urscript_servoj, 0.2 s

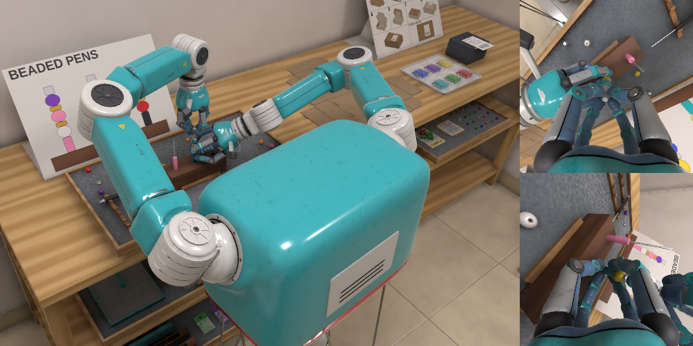R joints 81 56 -83 126 30 -36 109, 461 -27 101, 49 69 -53, 80 -10 60, 11, tips 0 -13 122, 12 0 123, 0 12 123, -13 0 123. L joints 112 24 -81 75 -70 88 166, 463 -24 177, -1 -1 -100, -4 100 -1, 12, tips 0 12 123, 14 0 123, 0 -13 123, -12 0 123. Torso joints 336. Base. Camera -418 564 930, 56 -52 -65, -65 -76 6
servoj([1.4088, 0.9722, -1.4500, 2.1996, 0.5307, -0.6325, 1.8998]) # right
rq_move(233) # right
set_thumb([0.000, -0.013, 0.122]) # right
set_index([0.012, 0.000, 0.123]) # right
set_middle([0.000, 0.012, 0.123]) # right
set_ring([-0.013, 0.000, 0.123]) # right
servoj([1.9466, 0.4137, -1.4157, 1.3057, -1.2259, 1.5325, 2.8906]) # left
rq_move(232) # left
set_thumb([0.000, 0.012, 0.123]) # left
set_index([0.014, 0.000, 0.123]) # left
set_middle([0.000, -0.013, 0.123]) # left
set_ring([-0.012, 0.000, 0.123]) # left
set_torso([0.336])
set_base([0.000, 0.000, 0.0000])

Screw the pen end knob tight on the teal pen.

servoj([1.4073, 0.9716, -1.4491, 2.1990, 0.5292, -0.6313, 1.9007]) # right
rq_move(255) # right
set_thumb([0.000, -0.008, 0.120]) # right
set_index([0.003, 0.000, 0.118]) # right
set_middle([-0.002, 0.002, 0.118]) # right
set_ring([-0.003, 0.000, 0.118]) # right
rq_move(255) # left
set_thumb([0.000, 0.007, 0.123]) # left
set_index([0.009, 0.000, 0.123]) # left
set_middle([0.000, -0.008, 0.123]) # left
set_ring([-0.006, 0.000, 0.123]) # left
set_base([0.000, 0.000, -0.0003])
